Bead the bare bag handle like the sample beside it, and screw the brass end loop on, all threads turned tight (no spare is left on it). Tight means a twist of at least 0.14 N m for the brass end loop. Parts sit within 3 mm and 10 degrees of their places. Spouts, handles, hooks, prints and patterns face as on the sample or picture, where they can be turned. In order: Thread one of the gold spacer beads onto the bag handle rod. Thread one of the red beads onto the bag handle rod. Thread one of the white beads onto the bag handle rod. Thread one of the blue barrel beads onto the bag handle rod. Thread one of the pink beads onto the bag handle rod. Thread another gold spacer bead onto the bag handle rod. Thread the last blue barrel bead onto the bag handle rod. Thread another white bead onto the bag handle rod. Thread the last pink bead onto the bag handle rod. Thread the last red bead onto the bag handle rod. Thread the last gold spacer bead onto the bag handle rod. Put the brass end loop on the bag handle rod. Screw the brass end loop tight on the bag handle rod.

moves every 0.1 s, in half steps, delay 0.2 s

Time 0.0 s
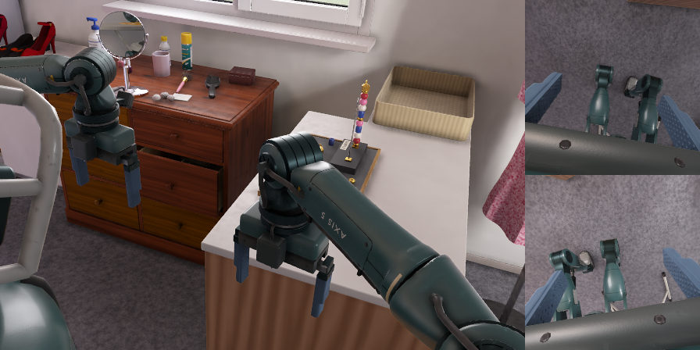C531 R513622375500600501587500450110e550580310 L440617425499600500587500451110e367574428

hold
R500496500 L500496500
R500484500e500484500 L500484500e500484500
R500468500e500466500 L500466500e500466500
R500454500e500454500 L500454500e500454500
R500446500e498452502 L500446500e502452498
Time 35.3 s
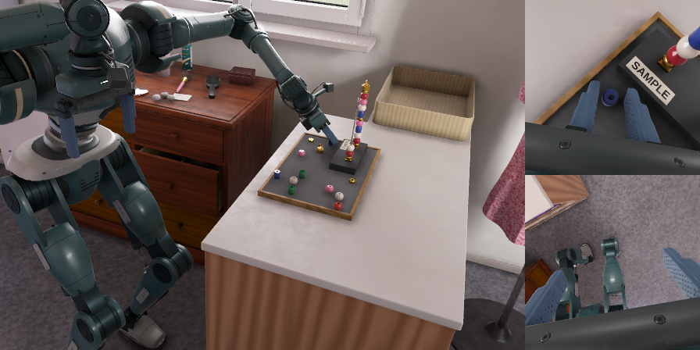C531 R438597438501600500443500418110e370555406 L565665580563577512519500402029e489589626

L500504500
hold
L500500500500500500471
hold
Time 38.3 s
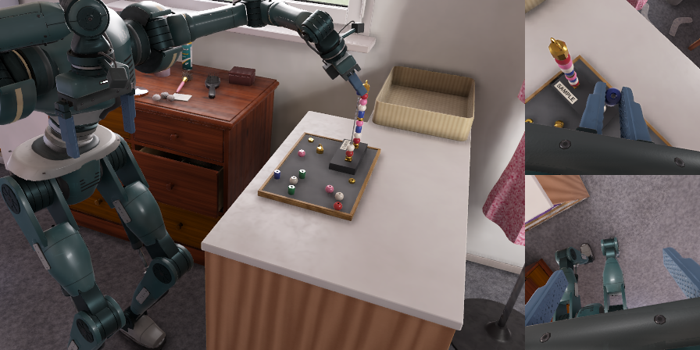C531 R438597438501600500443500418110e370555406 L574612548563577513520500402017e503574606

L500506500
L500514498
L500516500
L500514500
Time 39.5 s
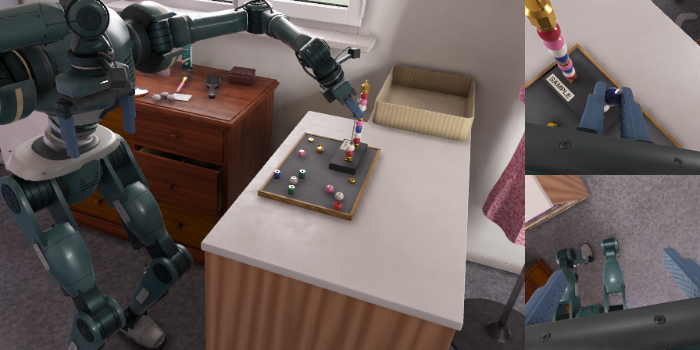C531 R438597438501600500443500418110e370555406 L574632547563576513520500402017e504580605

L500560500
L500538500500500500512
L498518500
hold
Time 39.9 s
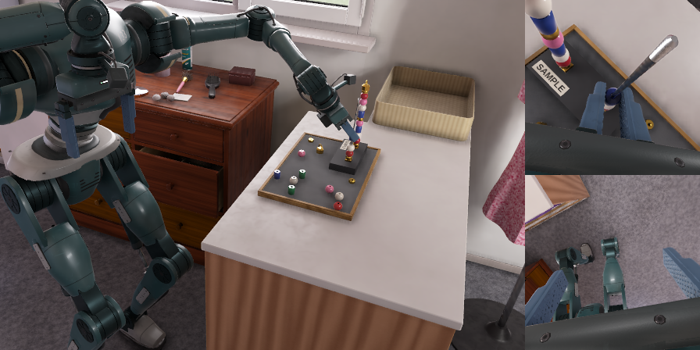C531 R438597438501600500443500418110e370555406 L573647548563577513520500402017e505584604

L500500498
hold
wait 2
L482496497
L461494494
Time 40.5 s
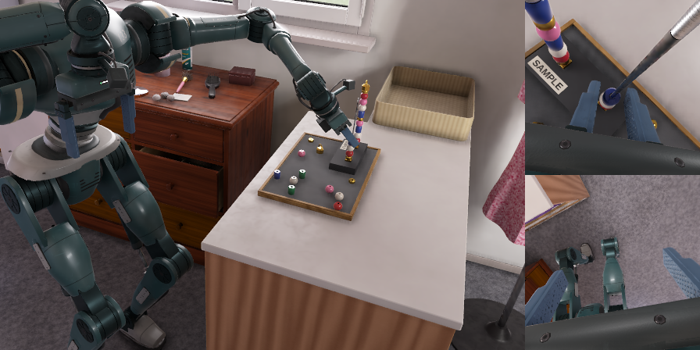C531 R438597438501600500443500418110e370555406 L573649547563577513520500402029e505584604

L438496498
L424506508500500500504
L415522527
L412536543
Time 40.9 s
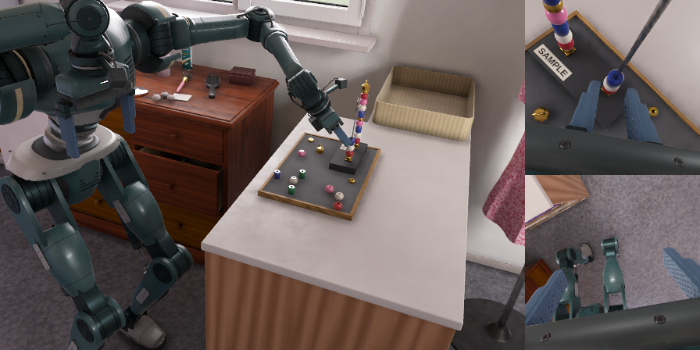C531 R438597438501600500443500418110e370555406 L566648547563577513520500402029e504584606

L417540549
L424538544
L442530533
L462520522
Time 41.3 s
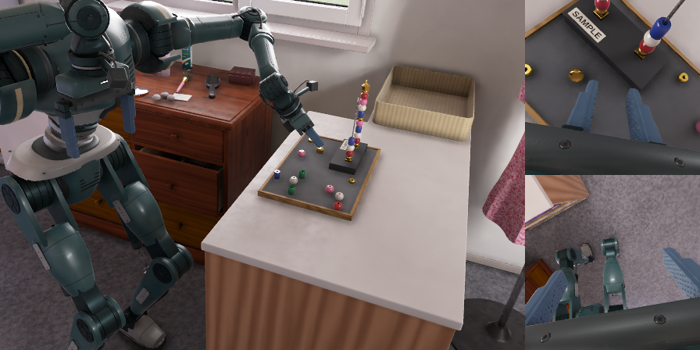C531 R438597438501600500443500418110e370555406 L548654554563576512519500402033e497587617

L480510511
hold
hold
hold
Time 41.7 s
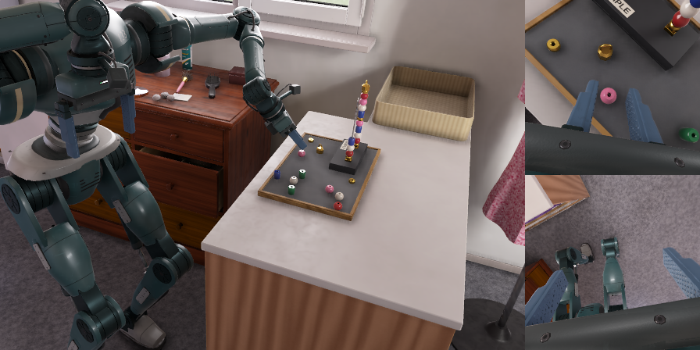C531 R438597438501600500443500418110e370555406 L538658559563577512519500402033e493589622

hold
L506510501
L512520502
L512528502
L510532502e512500486
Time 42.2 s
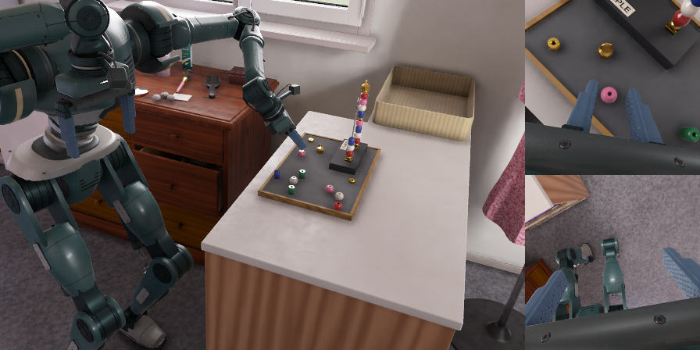C531 R438597438501600500443500418110e370555406 L539660560563577512520500402033e493589621

L504530501
L502520500
L500512500
hold
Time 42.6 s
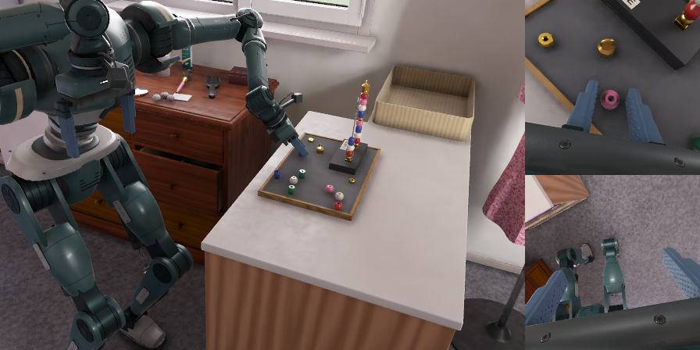C531 R438597438501600500443500418110e370555406 L541666560563577512520500402033e495590619

hold
L500500502500500500467
hold
hold
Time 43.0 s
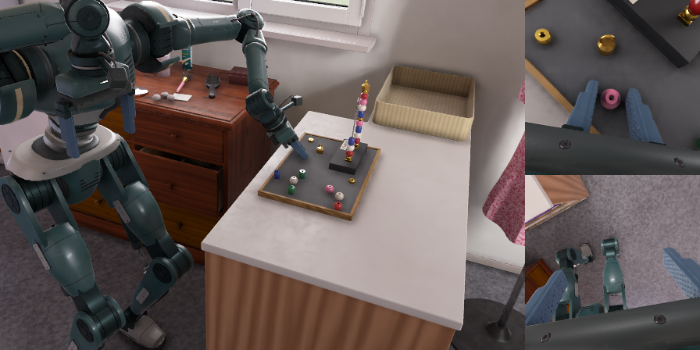C531 R438597438501600500443500418110e370555406 L541667560563577512519500402033e495590619

hold
hold
hold
L500484500
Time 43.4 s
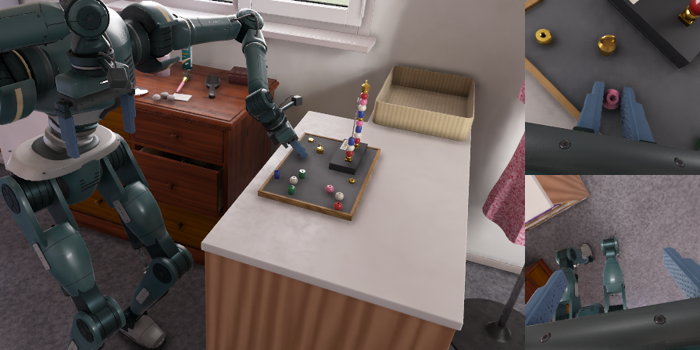C531 R438597438501600500443500418110e370555406 L541667560563577512519500402020e495590619

L500462500
L500438498
L507420497
L521412493
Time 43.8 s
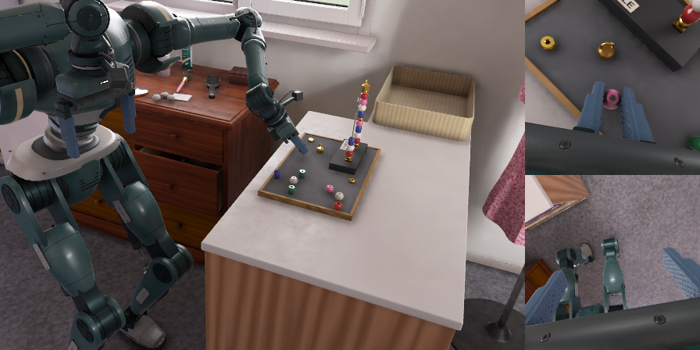C531 R438597438501600500443500418110e370555406 L541659560563577512519500402020e493589621

L537408486
L548408481
L554410480
L556412481
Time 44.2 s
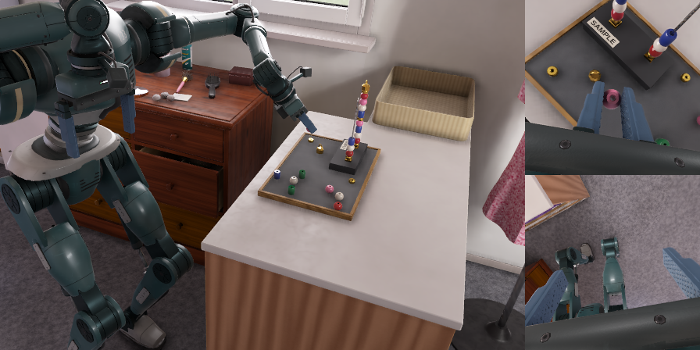C531 R438597438501600500443500418110e370555406 L548640557563577512520500402020e493585622

L554414478e521470471
L554416478e522466467
L558418479
L558434479
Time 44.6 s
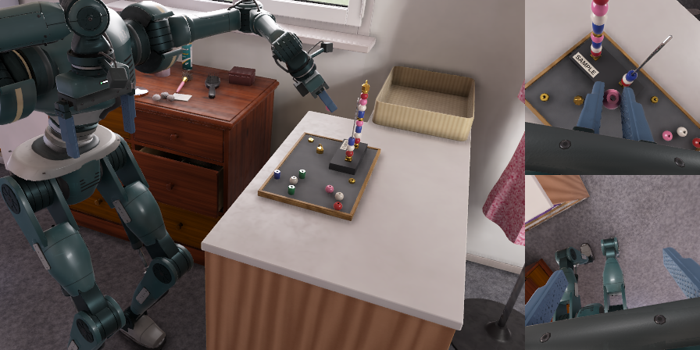C531 R438597438501600500443500418110e370555406 L558624553563577512520500402020e496581617

L558454479
L550478482
L537494486
L520500491
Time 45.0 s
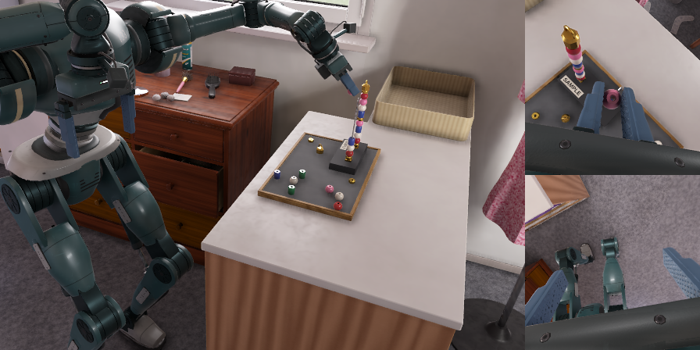C531 R438597438501600500443500418110e370555406 L571612548563577513520500402020e502575608

hold
hold
hold
L502508502
L502516502
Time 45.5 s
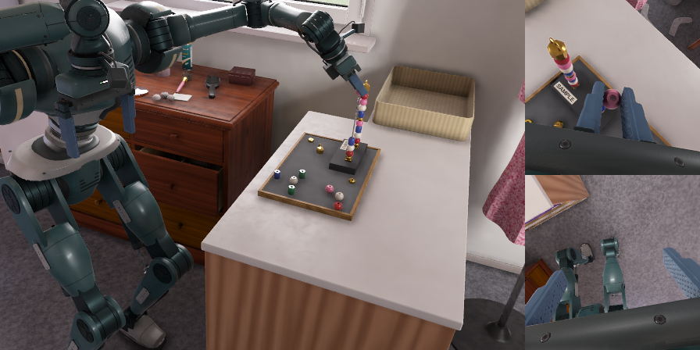C531 R438597438501600500443500418110e370555406 L574612547563576513520500402020e503575606

L502518500
L500518500
L500526500
L500542500
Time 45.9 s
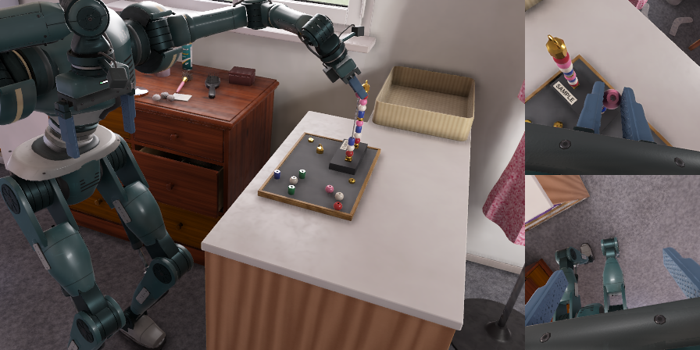C531 R438597438501600500443500418110e370555406 L574615548563576513520500402020e503576606

L500566500
L500584500
L500590500e505518495
L498586500
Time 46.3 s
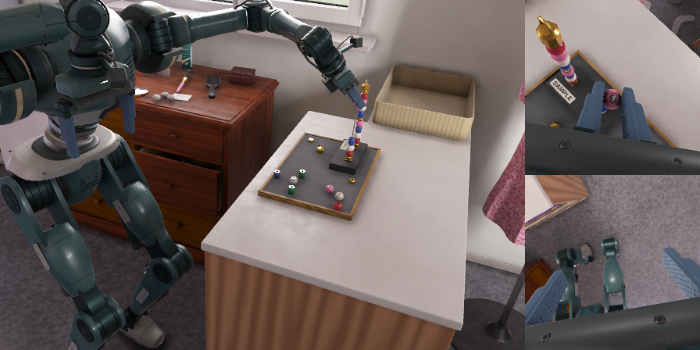C531 R438597438501600500443500418110e370555406 L574626548563576513520500402020e503580606

L498568500
L500546500500500500513
L500522498
hold
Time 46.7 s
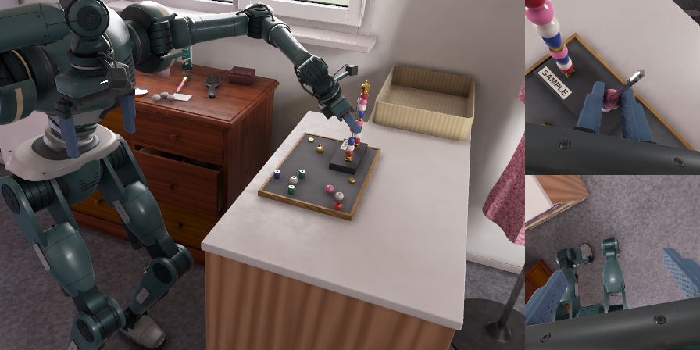C531 R438597438501600500443500418110e370555406 L574642548563576513520500402020e504583605

hold
hold
hold
L482496497
L463494492
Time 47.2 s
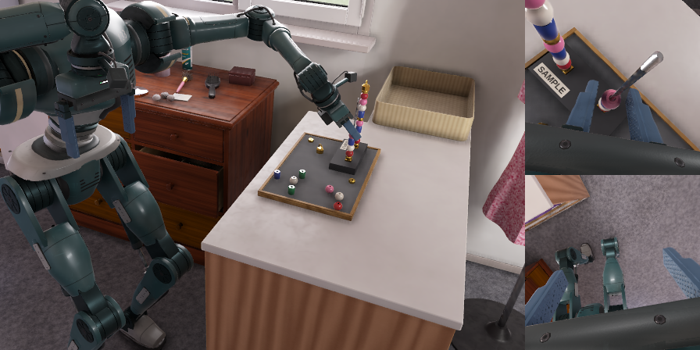C531 R438597438501600500443500418110e370555406 L574643547563576513520500402033e504583605

L456496483
L462506472500500500496
L485530455
L512548441
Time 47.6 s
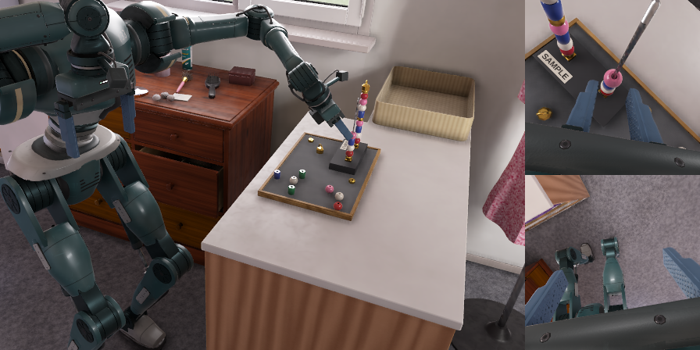C531 R438597438501600500443500418110e370555406 L566643544563576513520500402033e504583605

L525560431
L528560429
L521548445
L514532462
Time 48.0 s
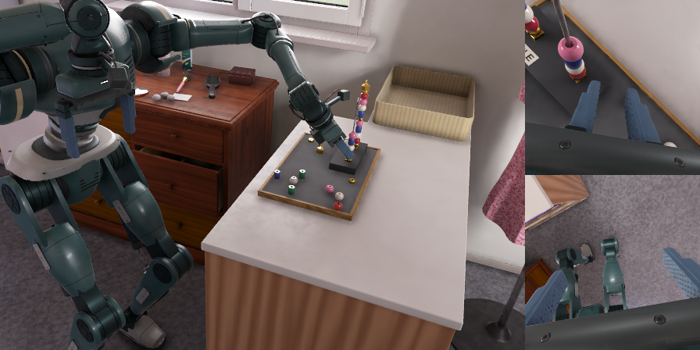C531 R438597438501600500443500418110e370555406 L569653532563576513520500402029e509586594

L507514483
L501504494
hold
hold
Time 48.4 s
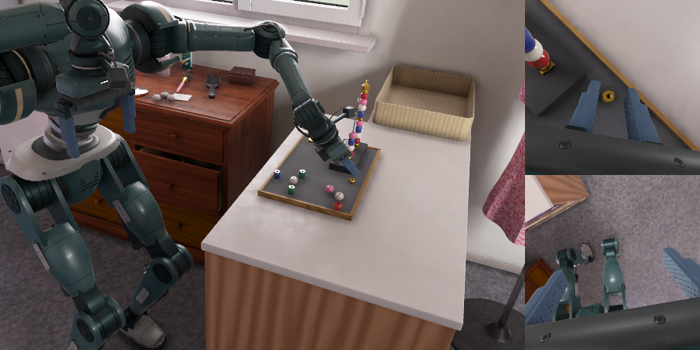C531 R438597438501600500443500418110e370555406 L571659526563576513520500402029e511589584

L504510503
L508520503
L510530504
L508532501
L504528501
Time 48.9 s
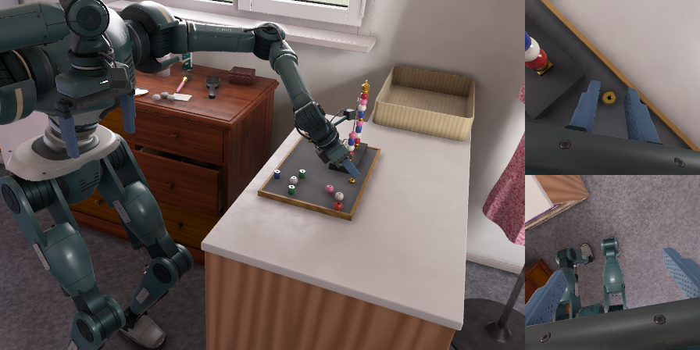C531 R438597438501600500443500418110e370555406 L573662526563576513520500402029e511591583

L502520500
L500512500
hold
hold
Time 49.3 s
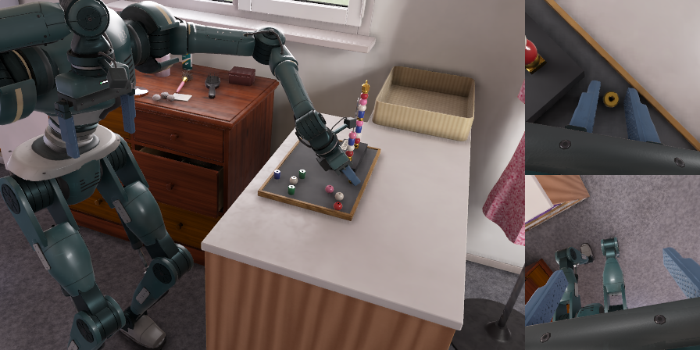C531 R438597438501600500443500418110e370555406 L573667526563576513519500402029e511593582

L500500500500500500471
hold
hold
hold
hold
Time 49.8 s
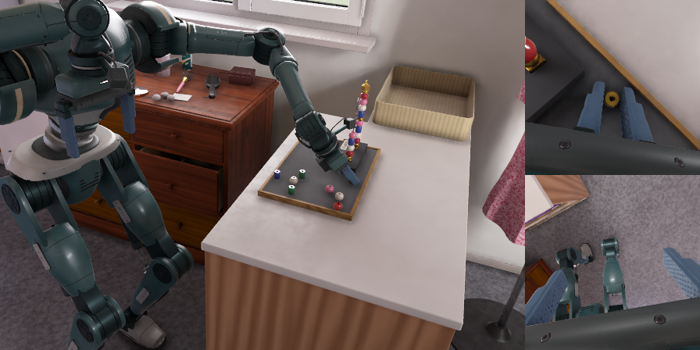C531 R438597438501600500443500418110e370555406 L573667526563576513519500402017e511593582

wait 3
L500482500
L500458500
L499428504e499462518
L494410509
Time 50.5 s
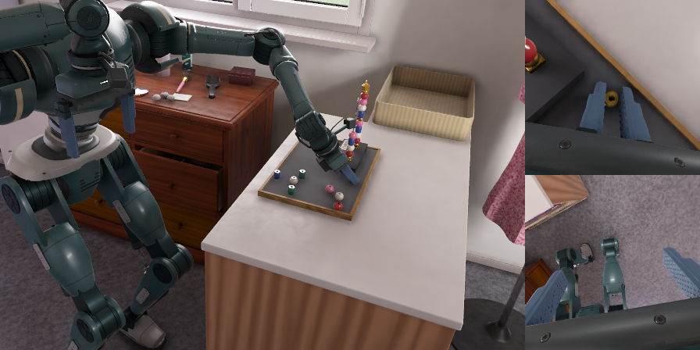C531 R438597438501600500443500418110e370555406 L573664526563576513520500402016e511591583

L492400523
L488398537
L484398546
L484400548
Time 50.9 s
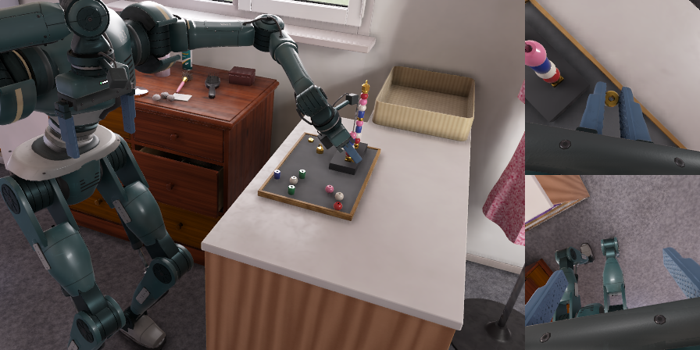C531 R438597438501600500443500418110e370555406 L572645529563576512519500402016e509583591

L484400548
L488404549
L499416546
L514432541
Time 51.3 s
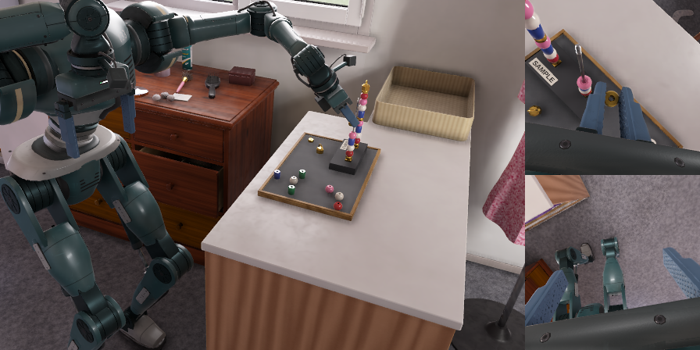C531 R438597438501600500443500418110e370555406 L569627538563576512519500402016e506578600

L526460528
L532484517500500500500
L521500507
hold
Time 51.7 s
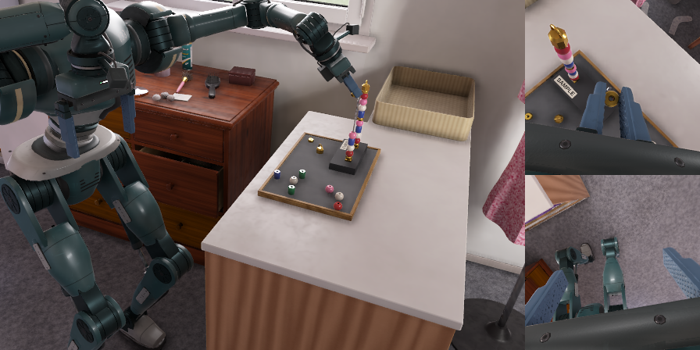C531 R438597438501600500443500418110e370555406 L572612547563577513520500402016e503575606

L500500500
L500500500
hold
L502508500
L500514500
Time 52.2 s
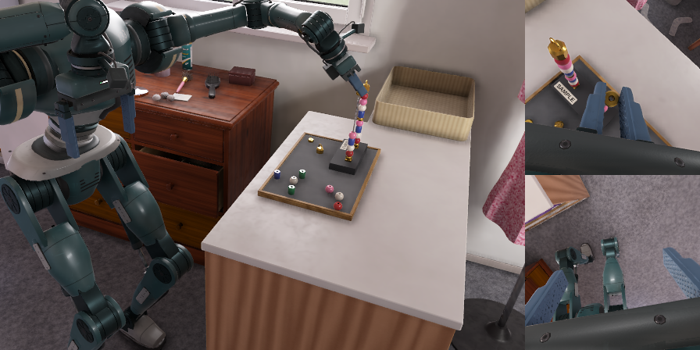C531 R438597438501600500443500418110e370555406 L574612547563576513520500402016e503575606

L500516500e497496504
L500514500
L500520498
L500532500
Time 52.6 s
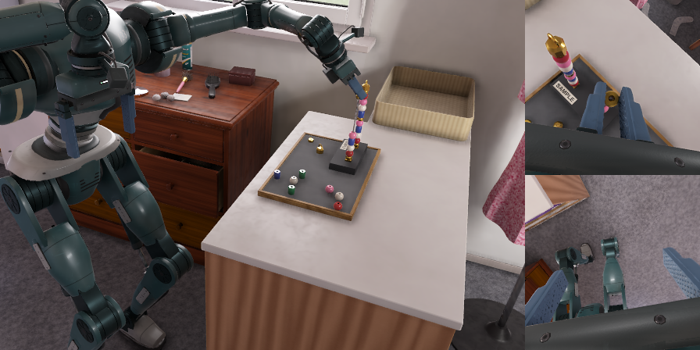C531 R438597438501600500443500418110e370555406 L574615548563576513520500402016e503576606

L500554500
L500570500
L500580500
L500576500
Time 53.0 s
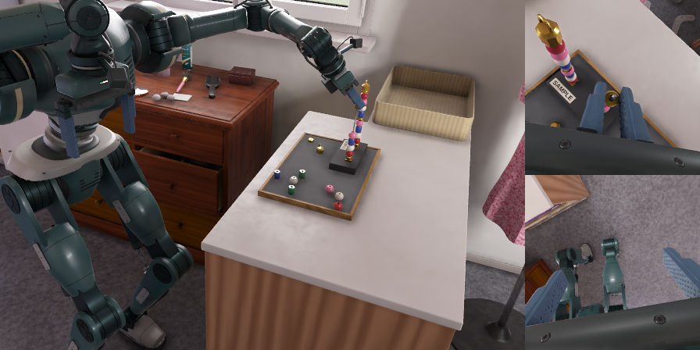C531 R438597438501600500443500418110e370555406 L574623548563577513520500402016e503577606

L498560500
L498538500500500500513
L500518500
hold
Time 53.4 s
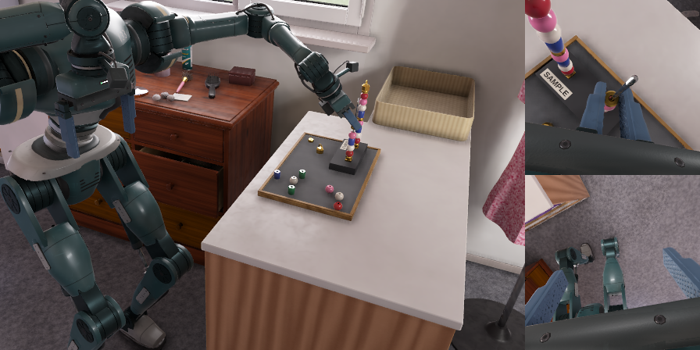C531 R438597438501600500443500418110e370555406 L574638548563576513520500402016e504582606

hold
hold
hold
L482496497
L463494492
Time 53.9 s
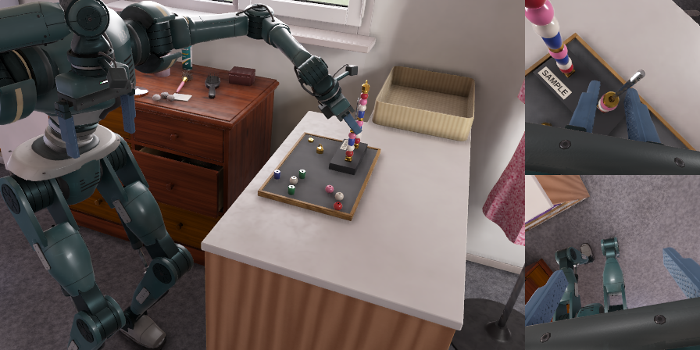C531 R438597438501600500443500418110e370555406 L574639548563576513520500402029e504582605

L440496484500504500500
L423504477500508500500
L412522470500516500500
L410538465500522500500
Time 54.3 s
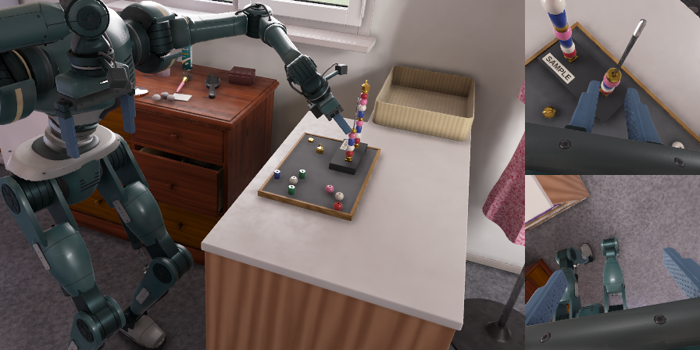C531 R438597438501600500443500418110e370555406 L562638545564576511517500401029e502583608

L411546463500524500500e497506504
L411546461500524500500
L411544459500524500500
L411546461502524502500
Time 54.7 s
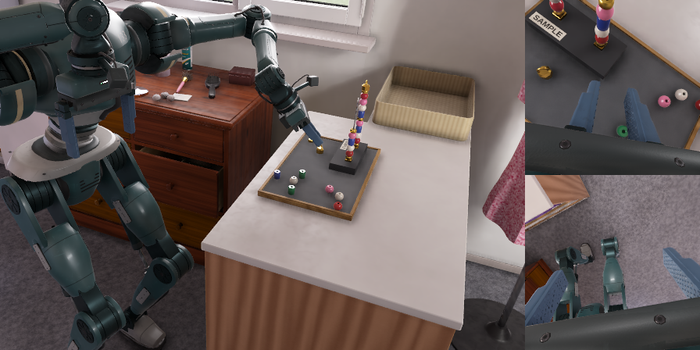C531 R438598438501600500443500418110e370556406 L543647537565576500500500400029e502584609

L417544464502524502500
L424538468500522500500
L441530476500516500500
L462520484500510500500
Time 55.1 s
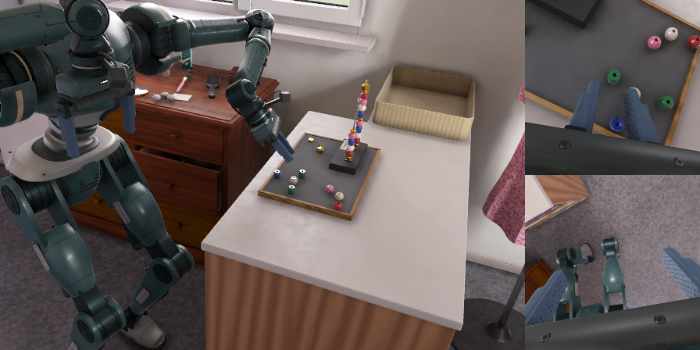C531 R438597438501600500443500418110e370556406 L525656529564576489483500401029e504588605

L483510491500506500500
L494504497
hold
hold
